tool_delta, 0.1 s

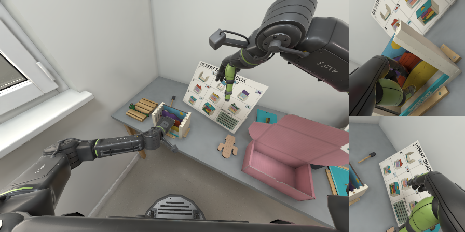R 173 241 351, 0 100 0, 3 0 100, 96, tips 15 -12 123, 21 106 124, 4 106 125, -13 107 122, -28 104 102. L -35 554 404, -5 88 46, -52 37 -77, 0, tips 21 -46 123, 22 -76 126, 6 -44 74, -10 -40 67, -21 -39 60. Base. Head 2 48. Camera 596, 0 75 66, 100 0 0

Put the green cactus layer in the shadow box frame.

R500500500 L491488472500500500500t500501500m500500501r500500500l500500500 B500500500
